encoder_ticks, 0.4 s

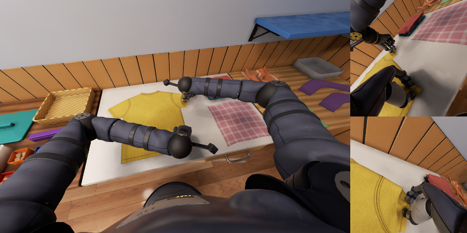R joints 76 34 -92 92 40 -83 96, 618 -184 815, 1 0 -100, 85 -52 1, 19, tips 15 33 123, 23 67 124, 6 66 124, -10 41 60, -21 40 54. L joints 68 4 -99 120 28 -94 93, 345 -109 814, 1 -1 -100, -93 37 -1, 14, tips 15 -34 123, 23 -63 125, 6 -63 124, -10 -41 59, -21 -40 54. Torso joints 631. Base. Head -11 53. Camera 121 -14 1334, 59 -12 -80, -20 -98 0
2909,2437,1006,3096,2499,1105,3141,19,15,33,123,23,67,124,6,66,124,-10,41,60,-21,40,54,2824,2098,923,3409,2372,976,3103,14,15,-34,123,23,-63,125,6,-63,124,-10,-41,59,-21,-40,54,631,0,0,2048,1918,2655

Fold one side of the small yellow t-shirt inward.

2906,2435,1005,3090,2501,1110,3138,31,15,24,124,23,69,126,6,69,125,-10,41,63,-22,40,57,2822,2100,921,3407,2373,980,3101,31,15,-23,124,24,-70,125,6,-69,125,-10,-40,66,-21,-40,58,630,0,0,2048,1918,2654
